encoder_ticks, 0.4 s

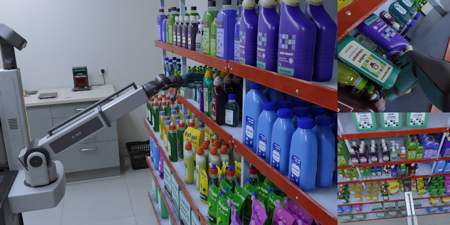R joints -2 115 201 16 -30 -102, 893 28 497, 88 -46 -7, 46 89 0, 82, tips 15 -1 122, 21 96 121, 4 96 123, -13 97 119, -28 95 102. Torso joints 513. Base. Camera 328 -1575 832, 21 94 -27, 97 -23 -4
2026,3358,201,2226,1711,892,82,15,-1,122,21,96,121,4,96,123,-13,97,119,-28,95,102,513,0,0,2048

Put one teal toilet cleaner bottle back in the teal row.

2010,3394,131,2180,1679,936,82,15,-2,122,21,97,122,4,98,123,-13,98,119,-28,97,101,513,0,0,2048
